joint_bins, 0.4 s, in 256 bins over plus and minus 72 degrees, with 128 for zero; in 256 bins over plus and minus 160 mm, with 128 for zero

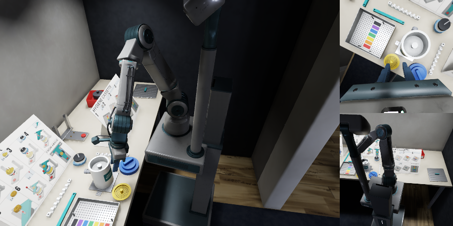R joints -16 23 60 130 -54 36 -104, 242 373 174, 21 17 -96, 64 -77 0, 34. Torso joints 590. Base. Camera -132 837 879, 21 -77 -61, -96 -28 1

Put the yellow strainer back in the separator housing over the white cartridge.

96 133 104 141 65 123 199 79 129 128 128 128
